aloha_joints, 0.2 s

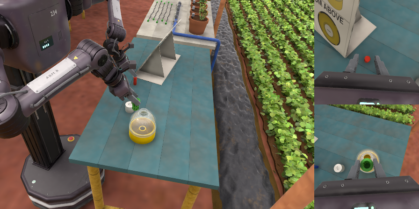R joints 72 38 -69 116 -73 -30 -60, 505 -16 222, 48 36 -80, 59 -81 0, 34. L joints 88 84 -125 139 -57 -64 -11, 340 347 84, 48 35 -80, 59 -81 0, 42. Torso joints 751. Base. Camera 763 -652 802, -19 73 -66, 94 33 10
[1.536, 1.471, -2.182, 2.433, -0.986, -1.115, -0.185, 0.38, 1.265, 0.657, -1.208, 2.026, -1.270, -0.525, -1.053, 0.31, 0.751, 0.000, 0.000, 0.000]

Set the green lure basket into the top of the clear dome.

[1.536, 1.471, -2.182, 2.432, -0.986, -1.114, -0.185, 0.38, 1.291, 0.606, -1.253, 1.935, -1.221, -0.523, -1.095, 0.26, 0.751, 0.000, 0.000, 0.000]
